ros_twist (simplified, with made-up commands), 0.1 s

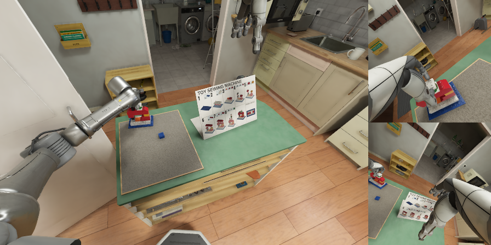R 584 -144 590, 0 0 -100, 99 16 0, 104, tips 9 -10 133, 25 112 135, 6 113 135, -11 113 131. L 786 304 162, 3 -8 -100, -98 -21 -1, 17, tips 16 -28 122, 18 -73 122, 7 -49 68, -11 -46 60. Base. Camera 136 4 736, 67 3 -74, 4 -100 0

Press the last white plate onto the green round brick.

right_twist: {linear: {x: 0.000, y: 0.000, z: 0.000}, angular: {x: 0.00, y: 0.00, z: 0.00}}
right_gripper: {position: 0.104}
right_thumb: {thumb_x: 0.000, thumb_y: 0.000, thumb_z: 0.000}
right_index: {index_x: 0.000, index_y: 0.000, index_z: 0.000}
right_middle: {middle_x: 0.000, middle_y: 0.000, middle_z: 0.000}
right_ring: {ring_x: 0.000, ring_y: 0.000, ring_z: 0.000}
left_twist: {linear: {x: -0.067, y: 0.045, z: 0.088}, angular: {x: 0.00, y: 0.00, z: 0.00}}
left_gripper: {position: 0.026}
left_thumb: {thumb_x: -0.001, thumb_y: 0.025, thumb_z: 0.000}
left_index: {index_x: -0.001, index_y: -0.032, index_z: 0.005}
left_middle: {middle_x: 0.000, middle_y: 0.005, middle_z: 0.030}
left_ring: {ring_x: 0.000, ring_y: 0.010, ring_z: 0.030}
cmd_vel: {linear: {x: 0.000, y: 0.000}, angular: {z: 0.00}}
